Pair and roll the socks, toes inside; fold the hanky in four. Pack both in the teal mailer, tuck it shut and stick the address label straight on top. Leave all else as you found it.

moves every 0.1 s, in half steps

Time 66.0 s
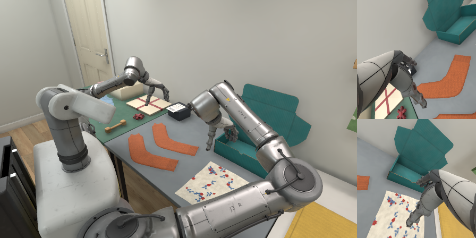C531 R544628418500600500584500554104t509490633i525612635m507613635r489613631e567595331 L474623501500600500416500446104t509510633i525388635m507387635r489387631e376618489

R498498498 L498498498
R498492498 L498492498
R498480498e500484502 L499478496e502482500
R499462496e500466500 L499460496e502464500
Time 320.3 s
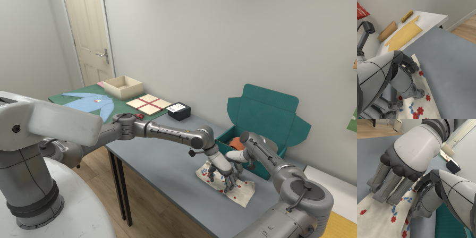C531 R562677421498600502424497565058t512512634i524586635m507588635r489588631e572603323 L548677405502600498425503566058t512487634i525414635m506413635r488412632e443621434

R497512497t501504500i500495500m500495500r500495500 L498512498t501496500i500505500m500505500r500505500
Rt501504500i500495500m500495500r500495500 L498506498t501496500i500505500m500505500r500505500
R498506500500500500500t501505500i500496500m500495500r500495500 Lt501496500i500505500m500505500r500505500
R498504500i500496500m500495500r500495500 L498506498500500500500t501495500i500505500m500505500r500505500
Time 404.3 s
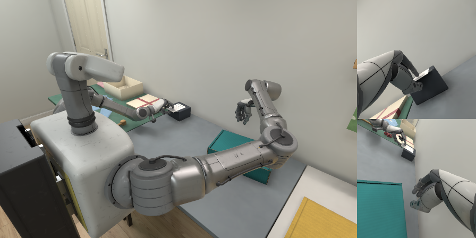C531 R586637476500600500460500592020t516533634i525569635m506568635r489569631e574598371 L491662552559562552454579459009t515468634i517434636m507453581r489456571e372614500

Lt500497500i500506500
Lt501497500i501506500
Lt501496500i501506500
Li501503500
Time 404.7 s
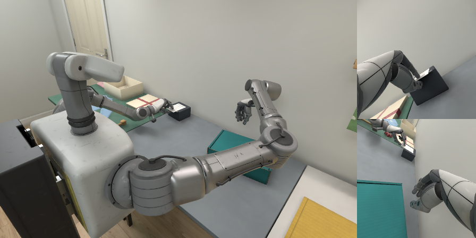C531 R586637476500600500460500592020t516533634i525569635m506568635r489569631e574598371 L491662552559562552454579459003t516465634i517439636m507453581r489456571e372614500

Lt501496500i500501499
Lt501496500
hold
Lt501496500
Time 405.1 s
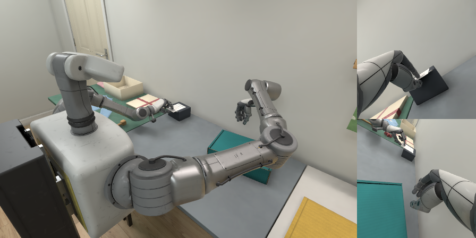C531 R586637476500600500460500592020t516533634i525569635m506568635r489569631e574598371 L491662552559562552454579459000t516462634i517438636m507453581r489456571e372614500

Lt501496500i500501500
Lt500499500
Lt500494498i501508498m500500498r500500499
Lt501488496i502514495m500500496r500500497
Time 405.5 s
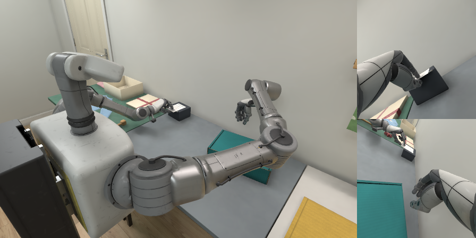C531 R586637476500600500460500592020t516533634i525569635m506568635r489569631e574598371 L491662552559562552454579459000t517460634i517439636m507453580r489456571e372614500

Lt501483494i503518493
L495496493t501488496i503514494m500500497r500500497
L487494485t500491497i503515494m500500497r500500497
L477488474t500491497i503517493m500500497r500500497
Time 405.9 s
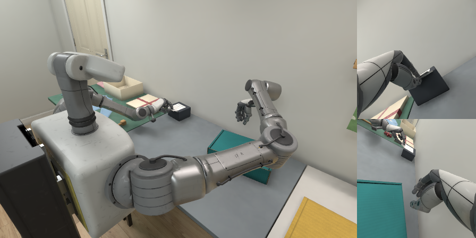C531 R586638477500600500460500592020t516533634i525569635m506568635r489569631e574598371 L490661551559562552454579459000t518455633i518440635m507452575r489456567e371614500

L467478466t500491497i503518493m500500497r500500497
L463470465t500489496m500500497r500499497
L464466467t500488495i502514494m500500497r500499497e467470490
L465462465t500487495m500500497r500499497e467462490
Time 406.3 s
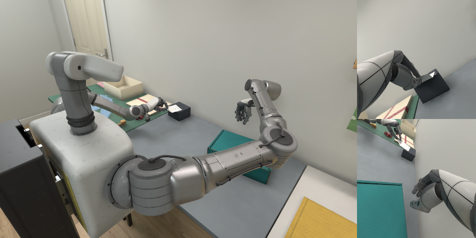C531 R586637476500600500460500592020t516533634i525569635m506568635r489569631e574598370 L482655544559562552454579459000t518456633i519444634m507452571r489455563e364608498

L461458462t500487495m500500497r500499497e462456487
L463446465t501487495i502512495m500500497
L470432470t500487495m500499498r500499498
L480414479t500487495m500499498r500499499
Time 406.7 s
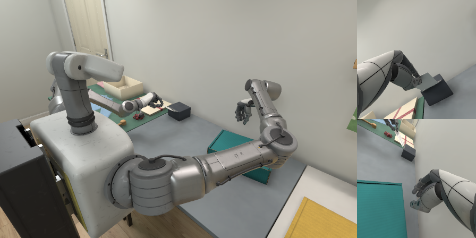C531 R586637476500600500460500592020t516533634i525569635m506568635r489569631e574598371 L475644538559562552454579459000t518456633i518445634m507452568r489454560e355598495

L491398488t500487495
L497418493t500487495
L499462496t500487495
Lt500487495
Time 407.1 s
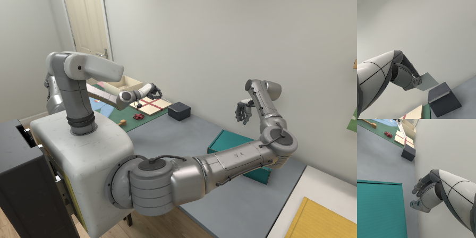C531 R586637476500600500460500592020t516533634i525569635m506568635r489569631e574598371 L474631537559562552454579459000t518456633i518445634m507451568r489453560e351590492

Lt500487495
L500498498t500487495
Lt500487495
Lt500487495
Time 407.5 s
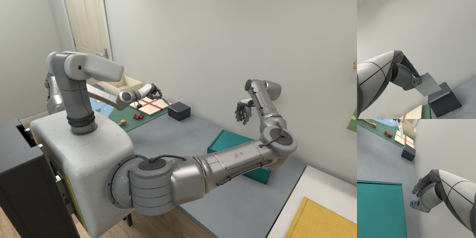C531 R586637476500600500460500592020t516533634i525569635m506568635r489569631e574598371 L474631537559562552454579459000t518456633i518445634m507451567r489453560e351590492

R501498496 Lt500487495
R501498496 Lt500487495
Lt501487495
Lt501487495
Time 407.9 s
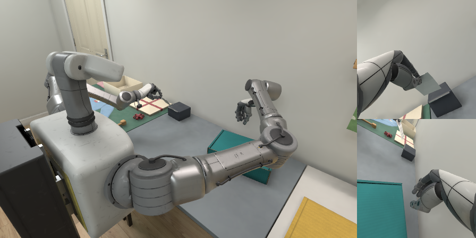C531 R586637476500600500460500592020t516533634i525569635m506568635r489569631e574598371 L474631537559562552454579459000t518456633i518445634m507451567r489453560e351590492

Lt501487495
R504500491 L509496488t501487495
R516504477500496500500 L537496457500496500500t501487495e536518521
R525506463500494500500 L564496428500494500500t501487495e560530534
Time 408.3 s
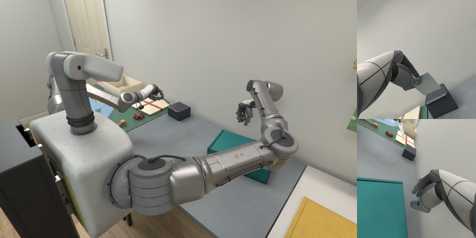C531 R588638474500600500459500591020t516533634i525569635m506568635r489569631e575598369 L479631532558562553455579458000t518456633i518445634m507451567r489453560e354591493

R533508454500494500500 L577496413502494500500t501487495e577544540
R531510454500494500500 L578498411502494500500t501487495e591552541
R529508455500492500500 L575498413502492500500t501487495e600558537
R528506457500492500500 L575498415500492500500t501487495e616556533
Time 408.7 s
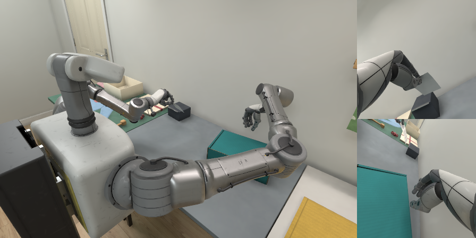C531 R594640465500600500454500589020t516533634i525569635m507568635r489569631e577600363 L495631515555562556457579456000t518456633i518445634m507451567r489453560e371601501

R530506458500494500500 L575496415500492500500t501487495e623554526
R531512456500494500500 L575498413502492500500t501487495e631556518
R531508456500494500500 L575496413502492500500t501487495e638554507
R528508457500494500500 L575496413500492500500t501487495e640550497
